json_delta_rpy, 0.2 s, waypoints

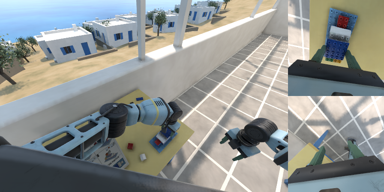R 388 -371 143, 1 1 -100, -91 -42 -1, 72. L 477 -70 76, 0 0 -100, 61 79 0, 63. Base. Head 10 44. Camera 107 15 717, 71 13 -69, 18 -98 0

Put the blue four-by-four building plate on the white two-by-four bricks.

{"right": {"position": {"x": 0.0, "y": 0.1, "z": 0.0}}, "left": {"position": {"x": -0.4, "y": 1.9, "z": -6.0}, "rotation": {"roll": 0.2, "pitch": -0.1, "yaw": -0.1}, "grip": 0.48}}
